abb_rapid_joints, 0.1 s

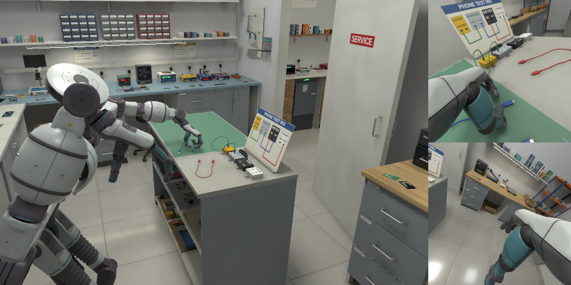R joints 7 82 77 117 97 -113 21, 386 -557 1402, 0 0 -100, 100 0 0, 119, tips 21 -14 152, 30 130 154, 6 130 155. L joints 67 86 -60 70 131 -54 -42, 603 738 920, -8 -28 -96, -97 23 1, 12, tips 24 -36 133, 26 -81 135, 9 -55 93. Torso joints 474. Base. Camera 488 -1377 1825, 11 92 -38, 99 -12 0
T_ROB_R: MoveAbsJ [7.4,82.5,76.6,116.5,96.7,-112.5,21.0], vmax, fine, tool0;
T_ROB_R: g_MoveTo 119.0;
T_ROB_R: Set_thumb [21.3,-13.6,151.9];
T_ROB_R: Set_index [30.0,129.6,153.6];
T_ROB_R: Set_middle [5.7,130.2,154.5];
T_ROB_L: MoveAbsJ [67.4,86.4,-59.7,70.3,131.2,-54.0,-41.9], vmax, fine, tool0;
T_ROB_L: g_MoveTo 11.8;
T_ROB_L: Set_thumb [24.0,-35.6,133.0];
T_ROB_L: Set_index [25.8,-81.0,135.4];
T_ROB_L: Set_middle [8.9,-54.6,93.1];
Set_torso [473.7];
Set_base [0.0,0.0,0.0];

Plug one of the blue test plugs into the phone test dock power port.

T_ROB_L: MoveAbsJ [66.4,86.4,-60.1,70.7,132.2,-52.6,-42.6], vmax, fine, tool0;
T_ROB_L: g_MoveTo 12.1;
T_ROB_L: Set_index [25.7,-81.0,135.4];
T_ROB_L: Set_middle [8.9,-54.6,93.2];
Set_base [0.1,0.1,0.0];
